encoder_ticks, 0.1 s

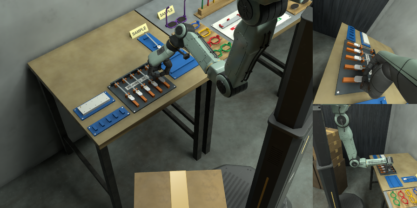R joints 24 6 93 34 -85 -69, 537 -68 33, 0 0 -100, 70 72 0, 0, tips 22 47 128, 25 62 130, 8 53 78, -14 51 70. Torso joints 741. Base. Camera -288 944 1324, 43 -50 -75, -80 -60 -5
2319,2113,3109,2440,1079,1268,0,22,47,128,25,62,130,8,53,78,-14,51,70,741,0,0,2048

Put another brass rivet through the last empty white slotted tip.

2317,2111,3103,2439,1086,1265,0,23,49,127,25,59,128,8,53,78,-14,51,69,741,0,0,2048
